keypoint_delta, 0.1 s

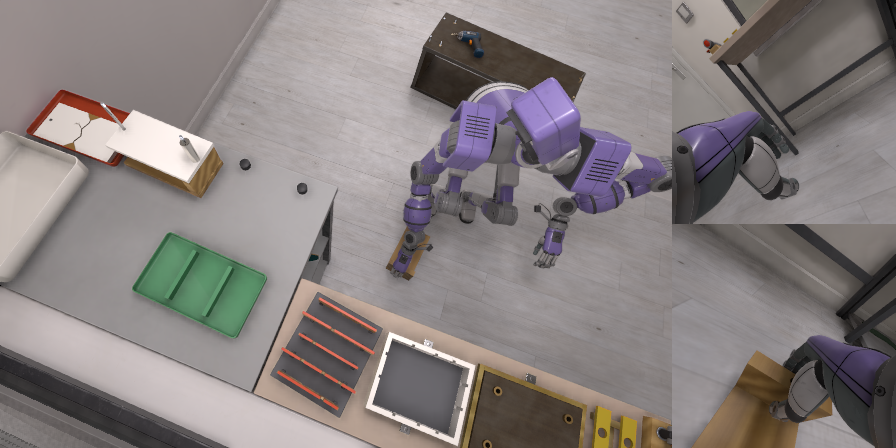R 360 1655 400, 7 100 3, -49 6 -87, 38, tips 15 21 124, 21 73 126, 4 74 125, -13 75 122. L 827 1330 368, -7 94 -33, 22 34 91, 40, tips 15 -19 124, 21 -74 125, 4 -74 125, -12 -75 122. Base. Camera 1721, 3 94 35, 100 -3 0

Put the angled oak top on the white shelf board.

R501513498494500494505500513t500508500i500491500m500492500r500491499 L500500500501502504499499496t500500500m500500500 B500500500
